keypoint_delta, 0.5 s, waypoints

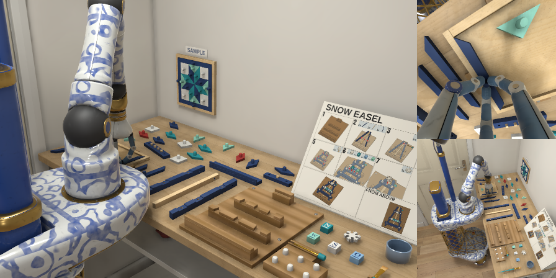R -298 666 1465, 1 100 1, 19 -1 98, 8, tips 0 -12 146, 10 5 147, -12 6 146. Base. Camera 696, 0 37 93, 100 0 0

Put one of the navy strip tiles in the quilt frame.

R500501500498500491501500509t500494500i505503500m495503500
